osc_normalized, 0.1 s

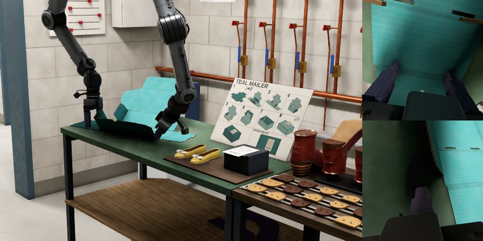R 134 -204 841, 8 67 -74, 90 28 34, 0. L 137 262 815, 0 0 -100, -95 -30 0, 82. Base. Camera -1323 -1802 1405, 69 69 -23, 71 -71 1

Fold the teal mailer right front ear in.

[-0.012, 0.079, -0.019, 0.000, 0.000, 0.000, 1.00, 0.000, 0.000, 0.000, 0.000, 0.000, 0.000, -0.76, 0.000, 0.000, 0.000]
